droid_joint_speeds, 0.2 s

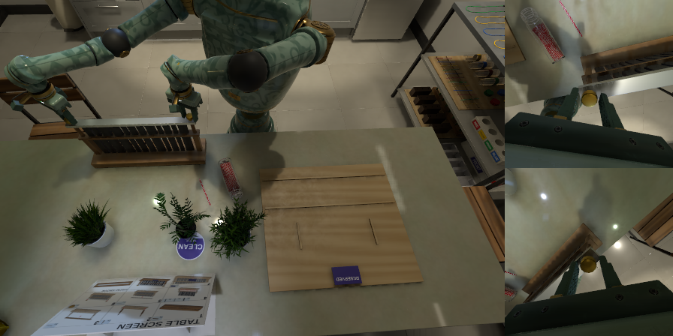R joints 70 28 -23 43 82 -131 -142, 600 -426 265, 1 1 -100, 7 -100 -1, 38. L joints 113 -4 -114 101 125 -74 128, 345 -66 265, 0 1 -100, 18 -98 -1, 38. Torso joints 387. Base. Camera 754 454 1013, -41 -24 -88, -54 84 2

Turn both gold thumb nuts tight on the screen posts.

[-0.05, 0.02, 0.02, 0.09, 0.02, -0.02, 0.01, 1.00, 0.01, -0.02, 0.01, 0.00, 0.00, -0.01, 0.02, 1.00, 0.000, 0.000, 0.000, 0.00]
